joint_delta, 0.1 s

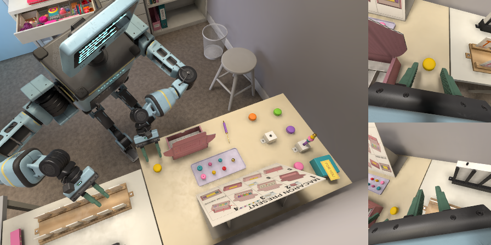R joints 137 84 -91 129 -116 65 51, 531 -380 961, 73 1 -68, 0 -100 -2, 28. L joints 105 7 -88 108 -152 78 70, 508 -122 811, 63 -38 -68, -53 -85 -1, 53. Torso joints 304. Base. Camera 879 -253 1752, -35 34 -87, 77 64 -6

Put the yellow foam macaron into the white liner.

L498500499497499497500500 B500500500
